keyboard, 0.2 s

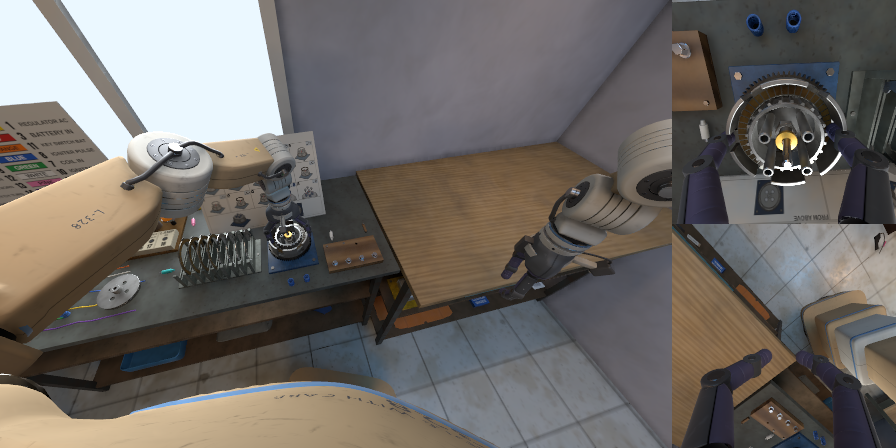R 366 449 218, 0 100 0, -51 0 -86, 27, tips 0 -22 146, 0 22 146. L -150 569 434, 0 100 0, -97 0 -23, 103, tips 0 58 148, 0 -62 148. Base. Head 8 49. Camera 1441, 0 76 65, 100 0 0

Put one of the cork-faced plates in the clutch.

L> x1 thumb 0 9 0 index 0 -12 0
